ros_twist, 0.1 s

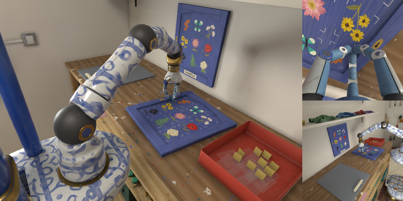R 609 190 55, -1 -9 -100, 12 99 -9, 7, tips 0 -12 147, 10 6 147, -10 6 146. Base. Camera -29 -462 593, 51 68 -53, 81 -59 3

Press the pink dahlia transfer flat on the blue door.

twist: {linear: {x: -0.034, y: -0.122, z: -0.013}, angular: {x: 0.10, y: -0.02, z: -0.58}}
gripper: {position: 0.007}
thumb: {thumb_x: 0.000, thumb_y: 0.000, thumb_z: 0.000}
index: {index_x: 0.000, index_y: 0.000, index_z: 0.000}
middle: {middle_x: 0.000, middle_y: 0.000, middle_z: 0.000}
cmd_vel: {linear: {x: 0.000, y: 0.000}, angular: {z: 0.00}}
